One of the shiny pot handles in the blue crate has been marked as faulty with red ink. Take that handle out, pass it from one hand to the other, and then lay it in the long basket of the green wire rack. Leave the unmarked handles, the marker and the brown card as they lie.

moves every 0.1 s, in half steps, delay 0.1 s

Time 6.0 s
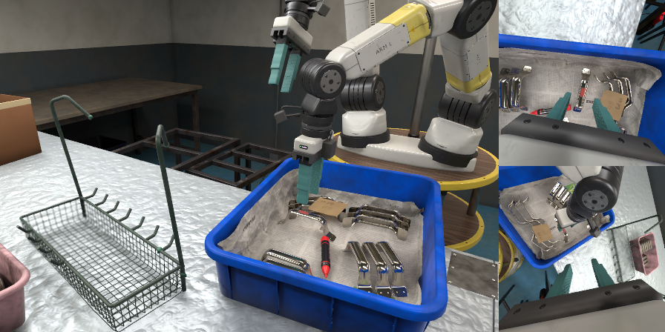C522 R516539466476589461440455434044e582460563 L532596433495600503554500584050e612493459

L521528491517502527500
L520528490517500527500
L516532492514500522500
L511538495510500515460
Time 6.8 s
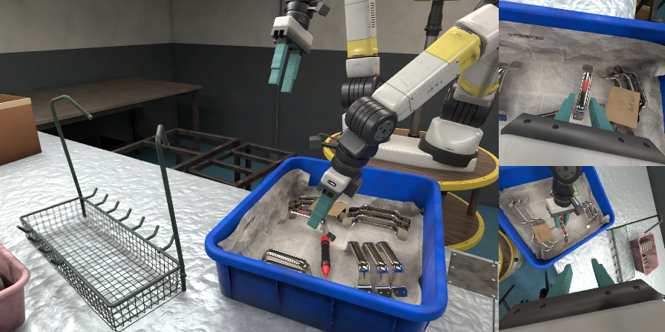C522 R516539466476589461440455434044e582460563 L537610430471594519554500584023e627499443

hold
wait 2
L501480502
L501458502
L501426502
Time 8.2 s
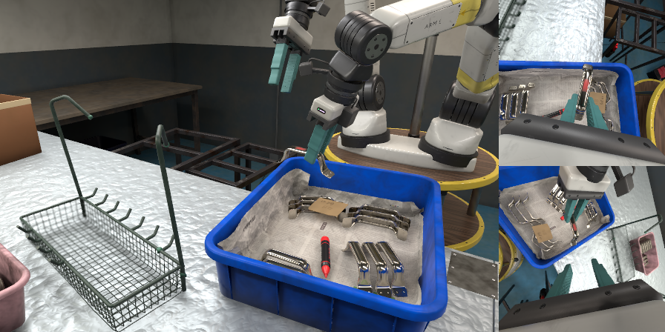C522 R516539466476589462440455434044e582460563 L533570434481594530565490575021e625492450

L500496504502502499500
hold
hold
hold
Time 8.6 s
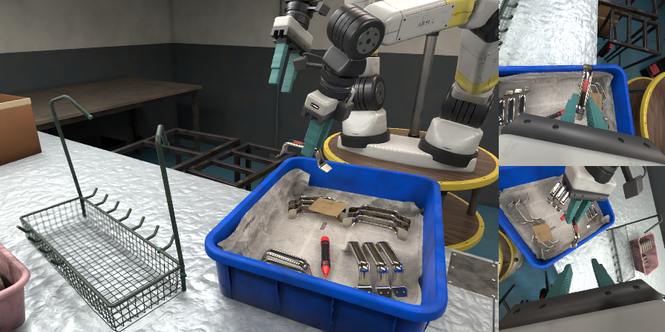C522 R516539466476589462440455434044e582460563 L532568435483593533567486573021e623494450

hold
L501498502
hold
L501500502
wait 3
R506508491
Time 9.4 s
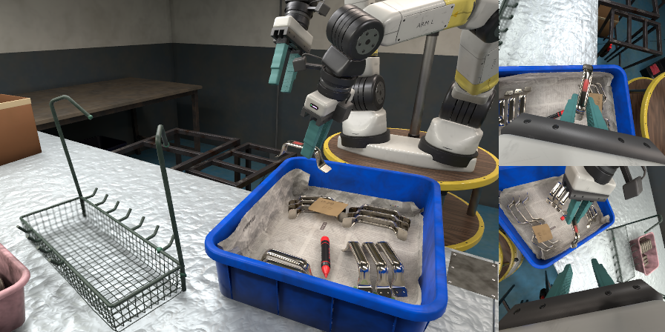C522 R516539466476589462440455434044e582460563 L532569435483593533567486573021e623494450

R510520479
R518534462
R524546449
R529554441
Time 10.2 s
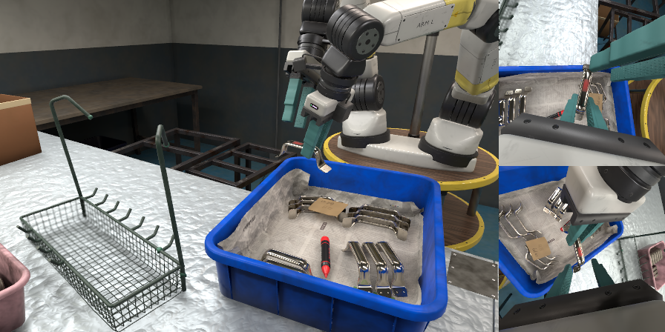C522 R524558446477590462440456433044e573462548 L532569435483593532567487573021e623494450

R500544474500500500460
R495534484500500500460
R496522491498500501460
R500510496
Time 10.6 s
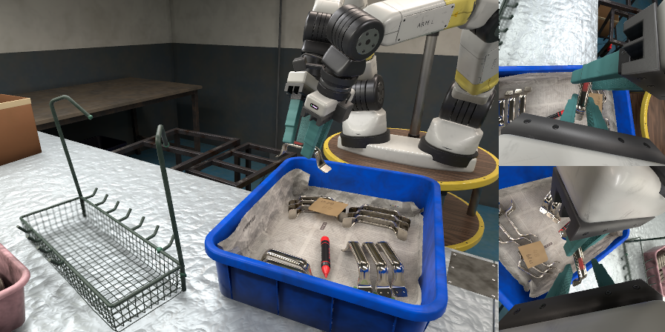C522 R523567440477590462440456433034e568464539 L532569435483593533567486573021e623494450

R500502500500500500477
hold
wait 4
L502496503500502500524
hold
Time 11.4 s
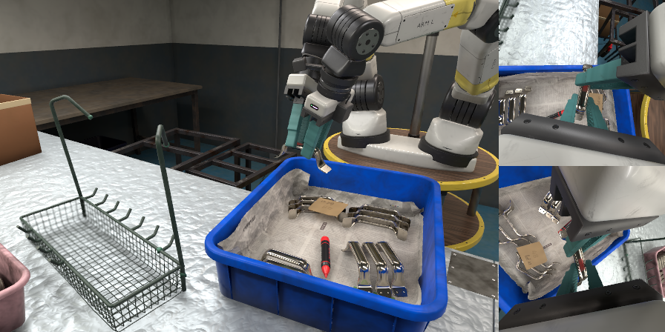C522 R523568440477589461440456433020e568465539 L532569434483593532567486573021e623494450

hold
R501500502
hold
hold
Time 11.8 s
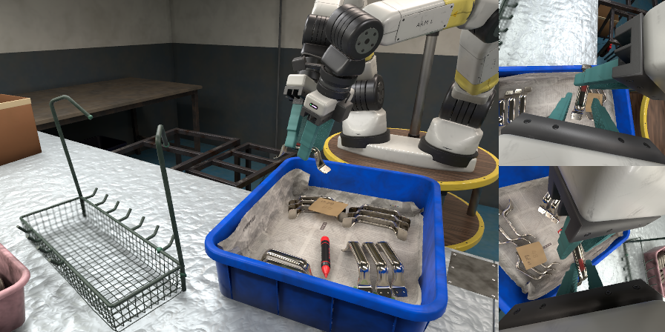C522 R523568440477590462440456433020e568465538 L532569435484593533567486573045e623494450

L504492500
L507480496
R493498497498500501500 L512462485
R477500494497500502500 L522442474
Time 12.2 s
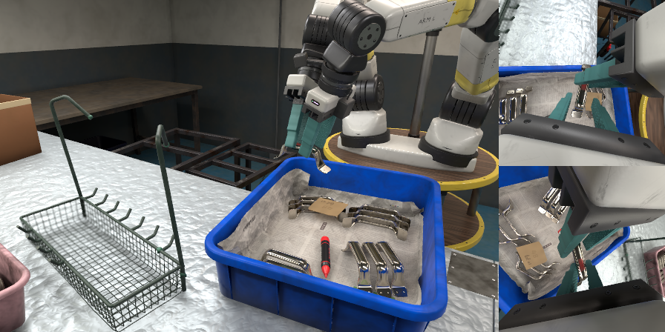C522 R523568440477589462440456434020e568465538 L533566434484593533567486573045e623494450

R453504485496500505500 L534438461
R430506476495500508500 L543446453
R414506470492500510500 L543462456
R407506467490500511500 L534474468
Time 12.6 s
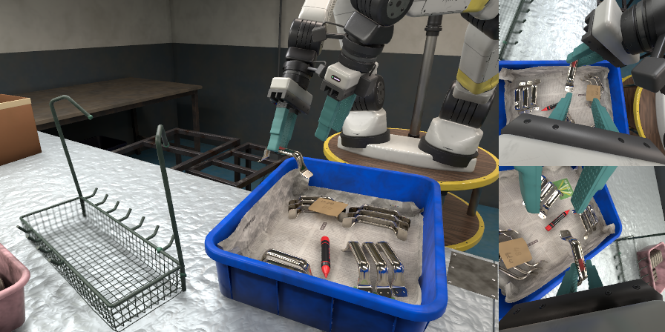C522 R511569435474587459442452435020e564467534 L540554424483593532567487573045e626493449

R404506469490500511500 L521486484500500500500
R404506469492500510500 L509494496
R406506468492498510500
R406506468491498513500
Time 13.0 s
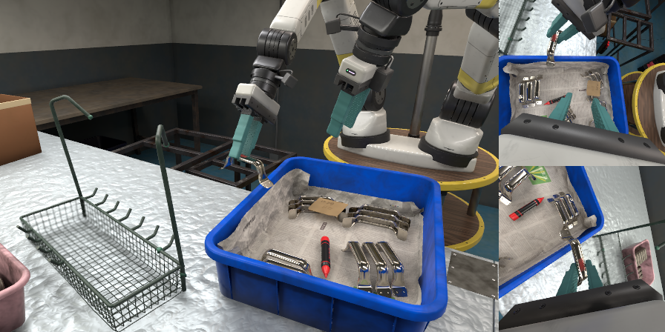C522 R489571428468583454445444438020e554473528 L543551421483593533567487573045e628492448

R408508464490500511500
R410512460490500511500
R413514456490500511500
R416518451490500511500
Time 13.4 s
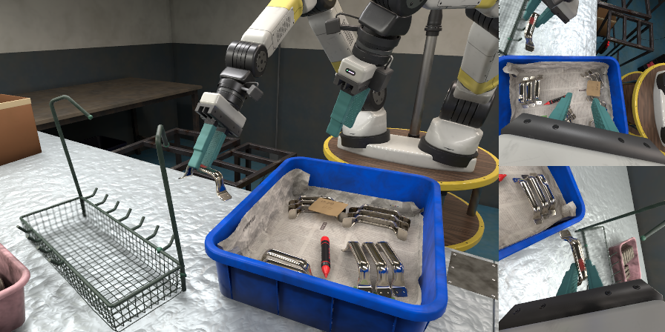C522 R469574419462577449450436441020e542483521 L543551421483593532567487573045e628492449

R420522449491500513500 L503498501
R424524444491500513500
R431528440490500511500
R437530438490500511500
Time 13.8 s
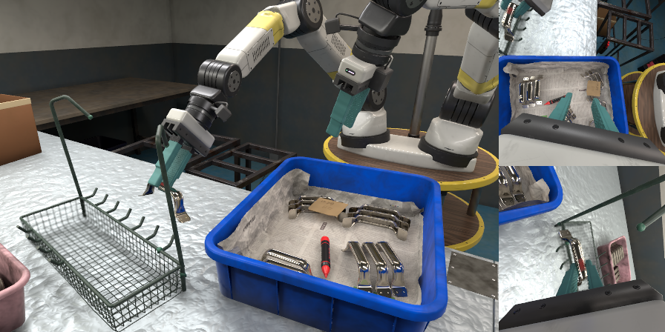C522 R451580407456571444456429445020e532497512 L543551421483593532567487573045e628492449

R448526445492500510500
R466518458494500509500
R482510476
R496502491
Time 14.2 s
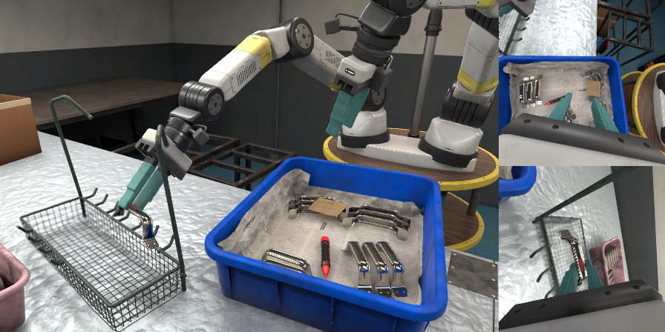C522 R440586397452565441460424448020e526513503 L543551421483593532567486573045e628492449

hold
hold
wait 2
R504496500
hold
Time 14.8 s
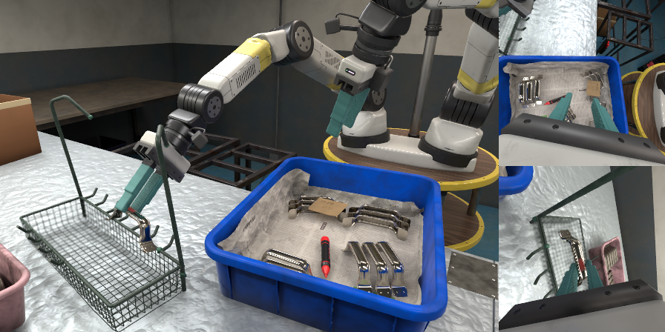C522 R439586396452565441460424448020e525514502 L543551421483593533567486573045e628492449

R503496501
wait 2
R498508497497498499500
R492520491
R482540483497500499500
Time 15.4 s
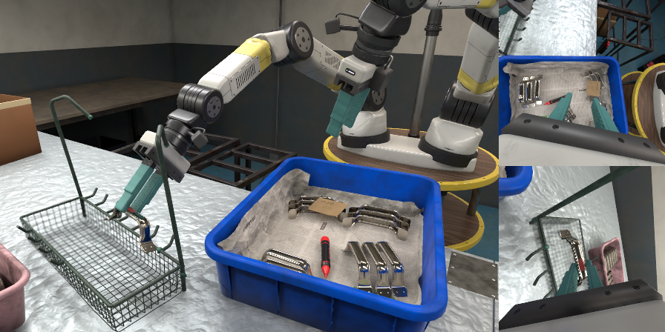C522 R439586395453565440461424449020e525516502 L543551421483593533567486573045e628492449

R478554474497500499500
R477560475496500498500
R479554478
R486542485
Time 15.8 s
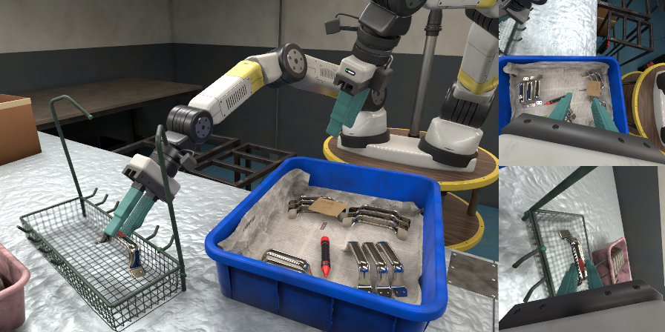C522 R434597390454564439459424450020e521531498 L543551421483593532567486573045e628492449

R494532490
R497522495
R499518498498500501512
R503508501
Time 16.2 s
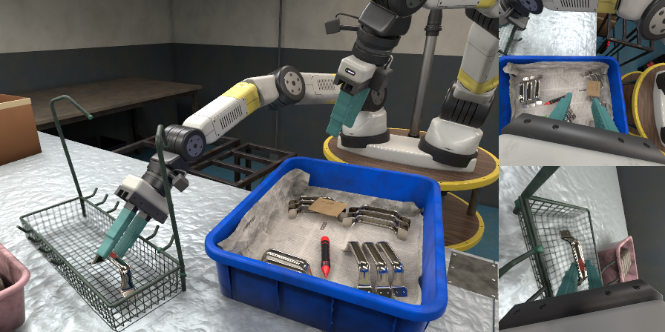C522 R431606387454564439459423450020e520544494 L543551421483593532567486573045e628492449

hold
R504498502500500500500
R504498502
hold
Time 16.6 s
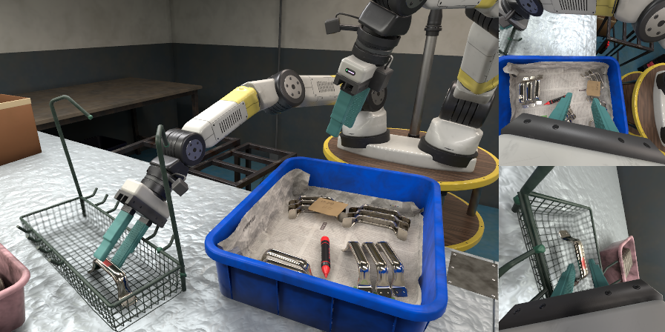C522 R431607387454564438459423451032e520546494 L543551421483593533567486573045e628492449

hold
hold
hold
hold
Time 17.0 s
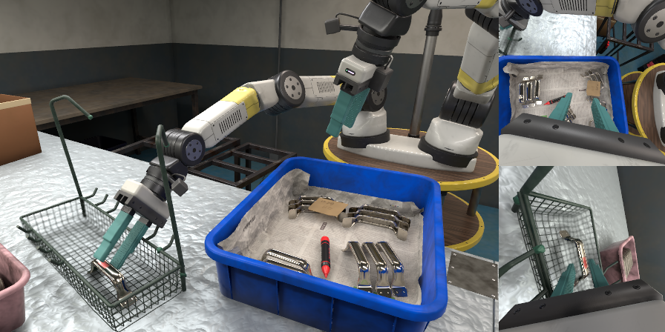C522 R431607387454564438459423451032e520546494 L543551421483593533567486573045e628492449

hold
R506496506
hold
hold
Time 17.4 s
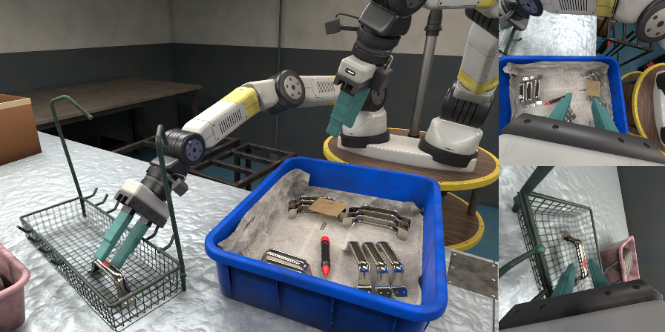C522 R431607387454564438459423451032e520545494 L543551421483593533567486573045e628492449

hold
R504498502
R506494506
R513484513
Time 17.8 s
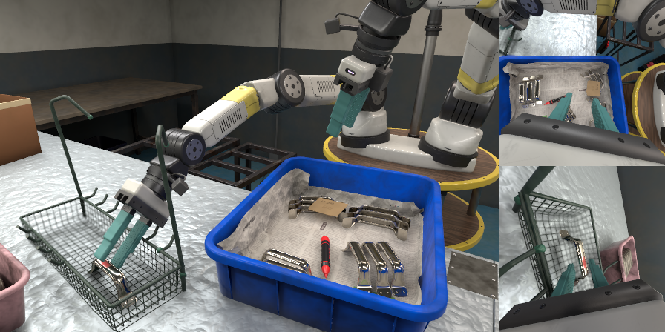C522 R431607387454564438459423451032e520545494 L543551421483593533567486573045e628492449

R519470521
R524460530
R528448537
R533436540
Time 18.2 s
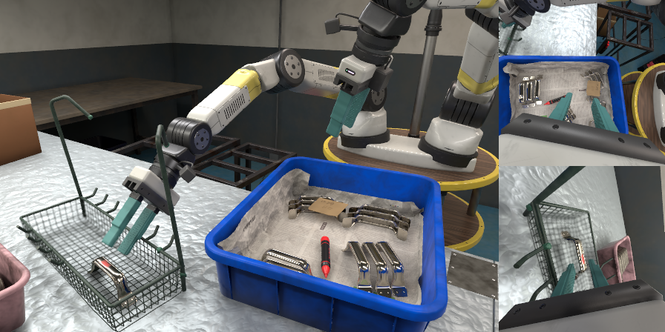C522 R435601392454564438459423451032e520532499 L543551421484593533567486573045e628492449

R533428540
R531426537
R525438531
R520456523
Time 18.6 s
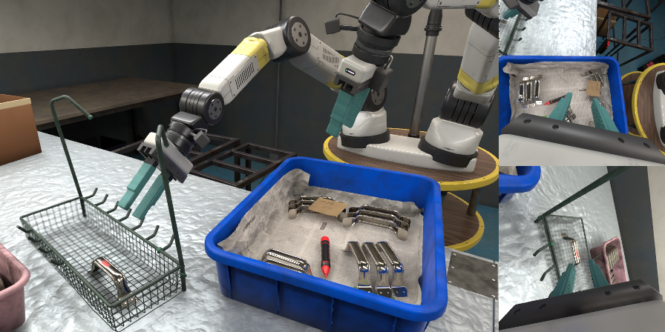C522 R441585400453563438460423451032e524512507 L543551421484593533567486573045e628492449

R513476513
R506488506
R503496501
hold
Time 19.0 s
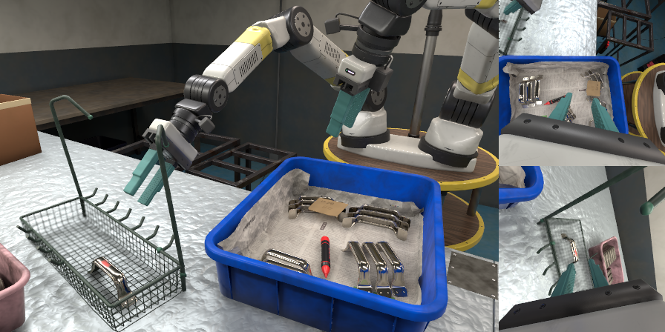C522 R443581403454564438459423451032e526506510 L543551421483593533567486573045e628492449

hold
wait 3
R502500499
hold
R503498501
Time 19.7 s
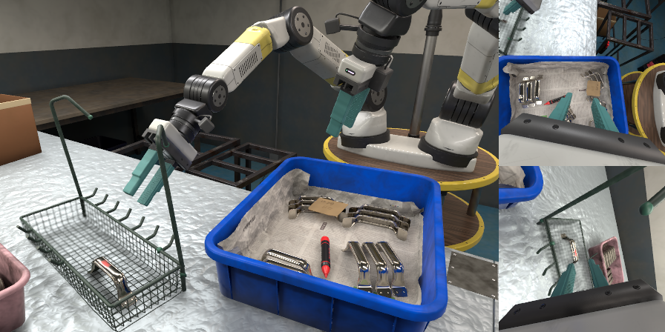C522 R443581402454564438459423451032e526506510 L543551421483593533567486573045e628492449

hold
hold
hold
hold
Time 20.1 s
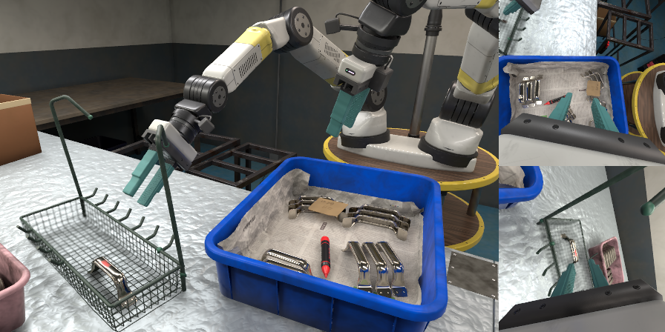C522 R443581402454564438459423451032e526506510 L543551421483593533567486573045e628492449

hold
hold
hold
hold
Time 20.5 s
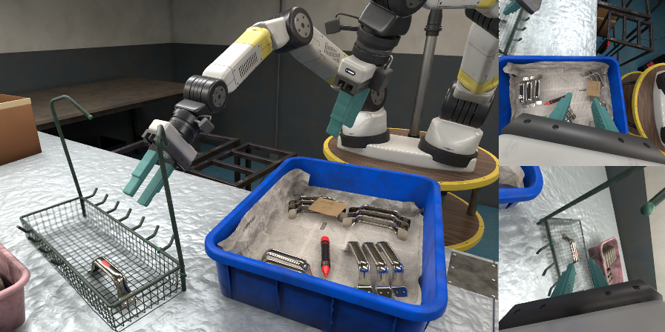C522 R443581402454564438459423451032e526506510 L543551421483593533567486573045e628492449

hold
hold
hold
hold
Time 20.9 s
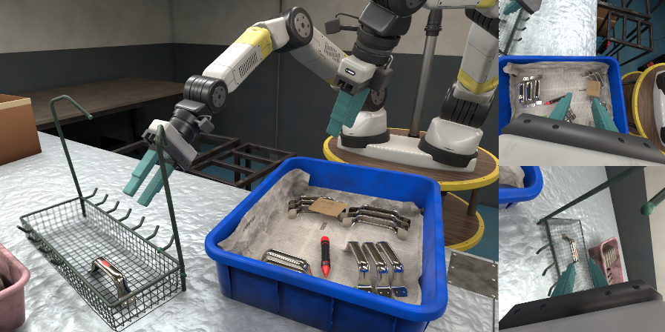C522 R443581402454564438459423451032e526506510 L543551421483593533567486573045e628492449

done
